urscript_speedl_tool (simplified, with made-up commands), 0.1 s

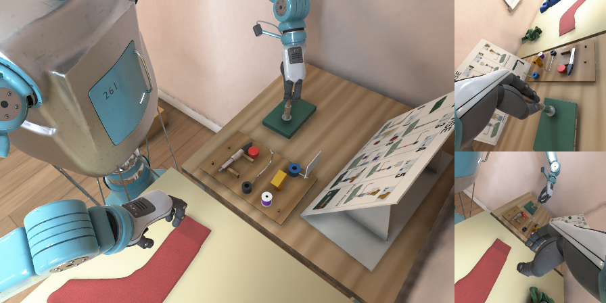R -156 530 231, 0 100 0, 65 0 76, 41, tips 15 19 124, 24 74 126, 6 75 125. L 130 605 643, 1 100 0, -13 0 99, 0, tips 17 -36 123, 25 -50 126, 6 -53 125. Base. Camera 1507, -5 79 60, 100 7 0

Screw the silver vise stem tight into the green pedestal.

right: speedl(in_tool([0.000, 0.000, 0.000, 0.00, 0.00, 0.00]), a=5)
right: rq_move(147)
right: set_thumb([0.000, 0.000, 0.000])
right: set_index([0.000, 0.000, 0.000])
right: set_middle([0.000, 0.000, 0.000])
left: speedl(in_tool([0.000, 0.000, 0.000, 0.00, 0.02, 1.70]), a=5)
left: rq_move(255)
left: set_thumb([0.000, 0.000, 0.000])
left: set_index([0.000, 0.000, 0.000])
left: set_middle([0.000, 0.000, 0.000])
set_base([0.000, 0.000, 0.00])
